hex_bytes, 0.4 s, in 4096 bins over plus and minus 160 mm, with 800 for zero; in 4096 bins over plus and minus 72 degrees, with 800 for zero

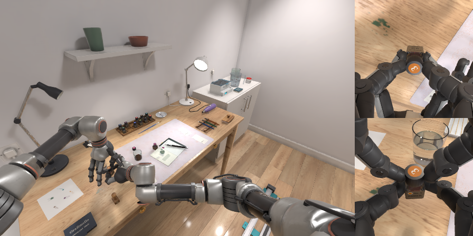R -311 595 472, -80 45 39, 39 -11 92, 17, tips 0 -17 144, 23 78 145, 0 17 146, -23 78 145. L -316 567 474, 0 100 0, 39 0 92, 16, tips 0 18 145, 23 -78 145, 0 -15 147, -23 -77 145. Base. Camera 1423, 0 53 85, 100 0 0

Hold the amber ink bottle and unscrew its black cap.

800800800800800800FD580080080080080080080080080080080080080080080080080161DDD08008C48468008008008006DC87B800800800800800800
